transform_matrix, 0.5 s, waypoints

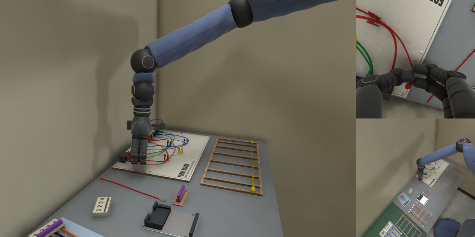R 746 -477 42, 3 7 -100, -16 99 6, 0, tips 0 -12 158, 15 3 160, -15 4 160. Base. Camera 538 331 446, 9 -96 -27, -99 -10 4
matrix: -0.987 -0.159 0.035 0.746 -0.156 0.986 0.065 -0.477 -0.045 0.059 -0.997 0.042; gripper: 0.000; thumb: 0.000 -0.012 0.158; index: 0.015 0.003 0.160; middle: -0.015 0.004 0.160
base: 0.000 0.000 0.000

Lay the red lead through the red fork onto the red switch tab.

matrix: -0.957 -0.247 0.150 0.752 -0.174 0.908 0.382 -0.529 -0.230 0.339 -0.912 0.028; thumb: 0.000 -0.008 0.156; index: 0.015 0.001 0.159; middle: -0.015 0.001 0.158
base: 0.000 0.000 0.003
